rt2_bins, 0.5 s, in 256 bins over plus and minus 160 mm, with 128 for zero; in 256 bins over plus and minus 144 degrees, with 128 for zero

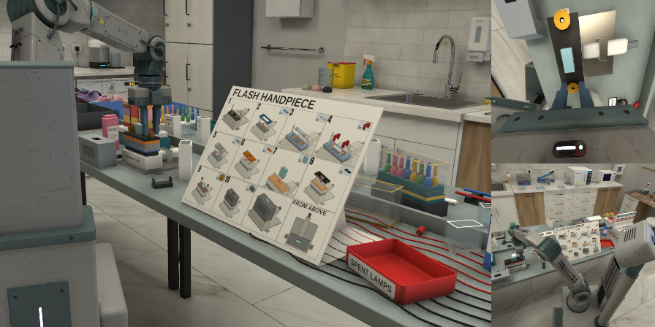R 474 -273 119, 0 1 -100, 30 -95 -1, 21. Base. Camera -893 -51 384, 91 -34 -25, -34 -94 2

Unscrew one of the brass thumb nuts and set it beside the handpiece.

0 128 128 129 128 128 185 227 128 128 128
